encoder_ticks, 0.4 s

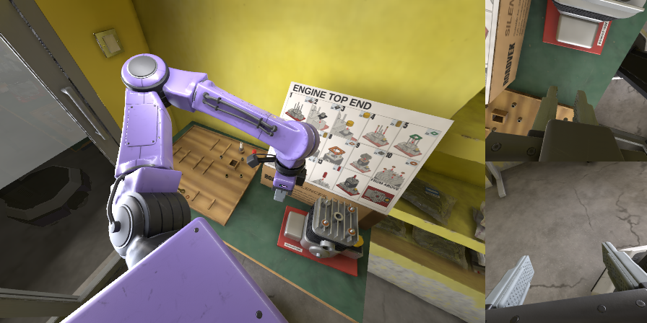R joints 16 27 53 51 -59 -52 36, -100 -287 486, -82 0 -57, 0 100 0, 94. L joints 131 57 56 133 -46 -91 33, 367 180 1025, 1 -1 -100, -88 -47 0, 25. Torso joints 778. Base. Head 48 50. Camera 102 57 1489, 43 47 -77, 74 -68 0
2233,2350,2647,2628,1380,1458,2462,94,3543,2696,2684,3563,1527,1008,2424,25,778,0,0,2048,2589,2616

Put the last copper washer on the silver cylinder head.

2235,2352,2645,2634,1378,1460,2465,94,3592,3075,2569,3630,1446,786,2287,25,777,0,0,2048,2588,2616
